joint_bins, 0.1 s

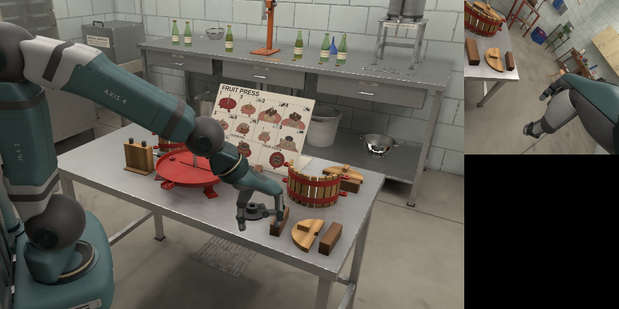R joints 23 -9 130 20 -9, 454 -159 225, -1 -10 -100, 96 -28 2, 42, tips 15 4 125, 15 78 125, 6 44 74. Torso joints 518. Base. Camera 109 -739 716, 38 81 -44, 91 -42 1

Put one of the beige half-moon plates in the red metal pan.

120 137 125 119 120 81 128 131 128 128 129 128 128 128 128 128 128 128 128
